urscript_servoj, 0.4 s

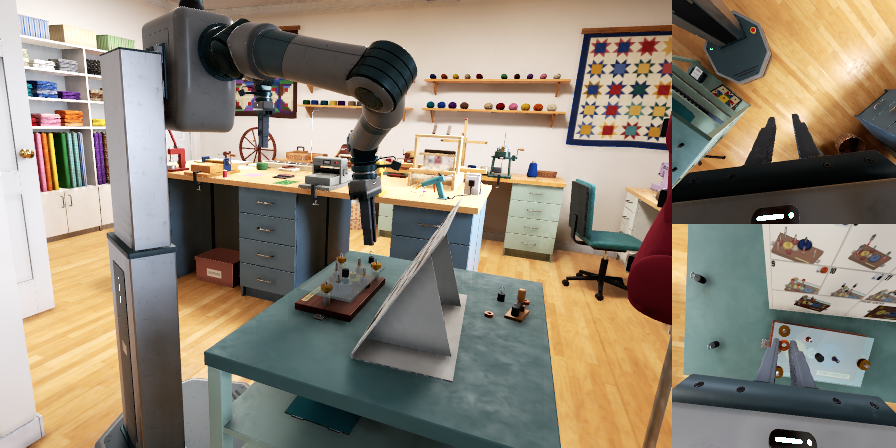R joints 37 80 -74 133 -130 74 122, 351 -445 134, 6 -13 -99, -89 -46 0, 19. L joints 117 55 -124 134 -87 72 -118, 440 279 339, 0 0 -100, 21 98 0, 31. Torso joints 926. Base. Camera -433 -1224 442, 63 74 -24, 77 -64 4
servoj([0.6470, 1.4010, -1.2974, 2.3162, -2.2676, 1.2942, 2.1296]) # right
rq_move(218) # right
servoj([2.0381, 0.9666, -2.1669, 2.3407, -1.5223, 1.2498, -2.0634]) # left
rq_move(194) # left
set_torso([0.926])
set_base([0.000, 0.000, 0.0000])

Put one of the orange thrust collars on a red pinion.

servoj([0.6305, 1.3017, -1.3745, 2.3057, -2.3737, 1.3171, 2.2442]) # right
rq_move(255) # right
servoj([2.0393, 0.9671, -2.1664, 2.3412, -1.5211, 1.2505, -2.0635]) # left
set_base([0.000, 0.000, 0.0002])
